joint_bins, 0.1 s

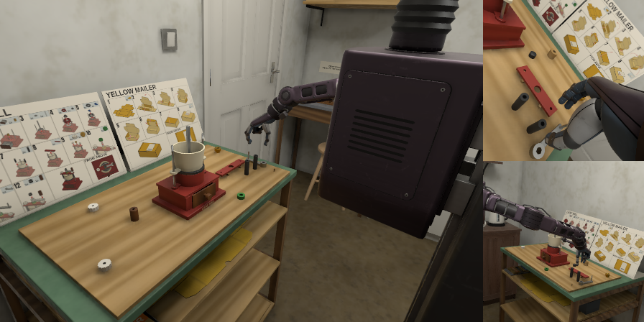R joints 73 65 -92 72 106 -38 -29, 553 -375 126, 0 0 -100, 90 43 0, 47, tips 13 10 105, 20 69 105, 6 69 105, -8 33 56, -18 33 50. Torso joints 720. Base. Camera -35 441 523, 57 -70 -43, -76 -65 5

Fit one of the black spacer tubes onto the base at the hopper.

128 128 128 128 128 128 128 148 128 128 128 128 128 128 128 128 128 128 128 128 128 128 128 128 128 128 128
